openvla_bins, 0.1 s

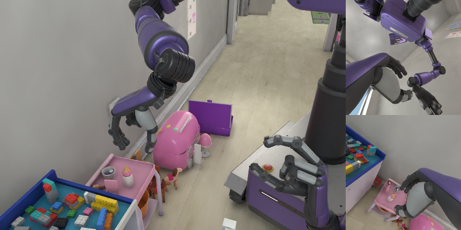R -130 104 976, 3 86 51, -93 -16 34, 71, tips 26 33 217, 41 130 219, 11 130 219, -17 71 116, -37 69 104. L 283 127 859, -88 -43 19, -33 85 40, 71, tips 26 -33 217, 42 -130 220, 11 -130 219, -17 -71 115, -37 -68 105. Camera 1078, -4 -86 -51

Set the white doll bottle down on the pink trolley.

done
